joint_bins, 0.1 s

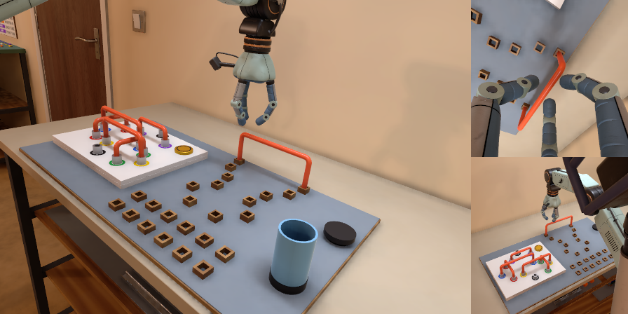R joints 5 46 49 1 76 -6, 640 -61 141, 0 0 -100, 100 1 0, 32, tips 0 -24 147, 21 12 147, -21 12 147. Torso joints 256. Base. Camera 51 -501 362, 72 57 -40, 65 -75 9

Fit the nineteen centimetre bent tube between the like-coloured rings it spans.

131 134 118 128 131 125 57 128 128 128 128 128 128 128 128 128 128 128 128 128
